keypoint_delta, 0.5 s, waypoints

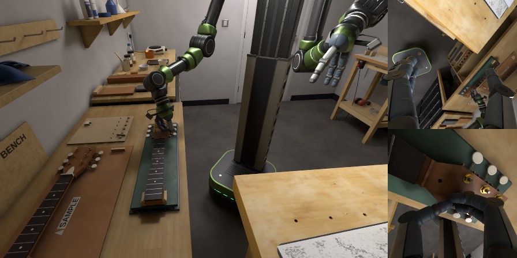R -145 506 740, -9 99 10, -66 -14 74, 0, tips 0 -8 129, 12 5 128, -12 11 132. L 397 208 572, -24 96 -17, -78 -29 -56, 126, tips 0 75 145, 12 -74 147, -12 -74 147. Base. Camera 557, -1 56 83, 100 2 0

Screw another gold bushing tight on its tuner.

R485500503512501499547500517t500505498i500500500m500490494 L500500500 B500500500
